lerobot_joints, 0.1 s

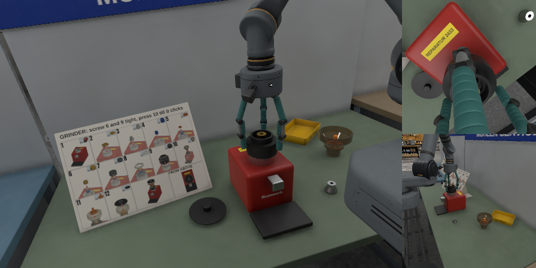R joints 14 -61 22 121 -11 42 38, 422 187 201, 0 0 -100, -3 -100 0, 91. Torso joints 835. Base. Camera -139 465 542, 88 -18 -44, -25 -96 -12
{"j1.pos": 14.2, "j2.pos": -61.2, "j3.pos": 22.5, "j4.pos": 121.5, "j5.pos": -10.8, "j6.pos": 41.8, "j7.pos": 37.9, "grip.pos": 71, "t1.pos": 835.0, "forward.pos": 0.0, "left.pos": 0.0, "turn_left.pos": 0.0}

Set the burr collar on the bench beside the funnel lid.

{"j1.pos": 12.9, "j2.pos": -59.4, "j3.pos": 22.3, "j4.pos": 122.6, "j5.pos": -10.5, "j6.pos": 40.7, "j7.pos": 60.8, "grip.pos": 76, "t1.pos": 835.0, "forward.pos": 0.0, "left.pos": -0.1, "turn_left.pos": 0.0}
